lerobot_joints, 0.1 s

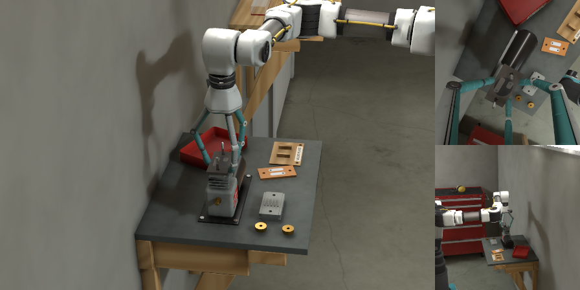R joints 98 21 -83 94 92 -97 -98, 622 -4 942, 0 0 -100, -99 16 0, 58, tips 0 -40 199, 27 19 198, -27 19 198. Torso joints 280. Base. Camera 567 1456 1832, 4 -87 -50, -100 -3 -4
{"j1.pos": 98.1, "j2.pos": 20.9, "j3.pos": -83.5, "j4.pos": 93.6, "j5.pos": 92.5, "j6.pos": -97.3, "j7.pos": -97.8, "grip.pos": 33, "thumb_x.pos": 0.0, "thumb_y.pos": -39.5, "thumb_z.pos": 199.1, "index_x.pos": 27.5, "index_y.pos": 18.9, "index_z.pos": 198.4, "middle_x.pos": -27.1, "middle_y.pos": 18.7, "middle_z.pos": 198.3, "t1.pos": 279.8, "forward.pos": 0.0, "left.pos": 0.0, "turn_left.pos": 0.0}

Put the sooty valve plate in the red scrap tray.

{"j1.pos": 98.6, "j2.pos": 21.0, "j3.pos": -83.1, "j4.pos": 93.7, "j5.pos": 92.9, "j6.pos": -97.7, "j7.pos": -97.7, "grip.pos": 24, "thumb_x.pos": 0.0, "thumb_y.pos": -25.0, "thumb_z.pos": 196.6, "index_x.pos": 21.2, "index_y.pos": 9.9, "index_z.pos": 196.5, "middle_x.pos": -20.5, "middle_y.pos": 9.9, "middle_z.pos": 197.0, "t1.pos": 279.8, "forward.pos": 0.0, "left.pos": 0.0, "turn_left.pos": 0.0}
